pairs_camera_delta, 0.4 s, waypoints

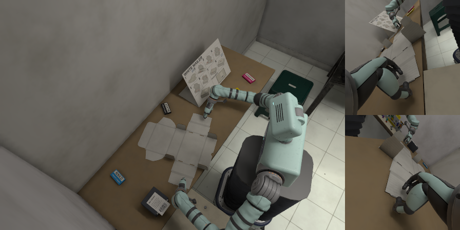R 244 9 1763, -1 60 80, -62 62 -48, 14, tips 14 21 91, 14 58 92, 5 36 62. L 67 433 1520, 6 41 91, -3 91 -41, 14, tips 14 -21 91, 14 -58 92, 5 -37 62. Base. Camera 1542, -6 -51 -86

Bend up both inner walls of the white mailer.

R: position x=+1 y=+2 z=+8 grip=-1 thumb thumb_x=+0 thumb_y=+0 thumb_z=+0 index index_x=+0 index_y=+0 index_z=+0 middle middle_x=+0 middle_y=+0 middle_z=+0 | L: position x=+1 y=+3 z=+7 grip=+1 thumb thumb_x=+0 thumb_y=+0 thumb_z=+0 index index_x=+0 index_y=+0 index_z=+0 middle middle_x=+0 middle_y=+0 middle_z=+0 | base forward=+0 left=+0 turn_left=+0.0
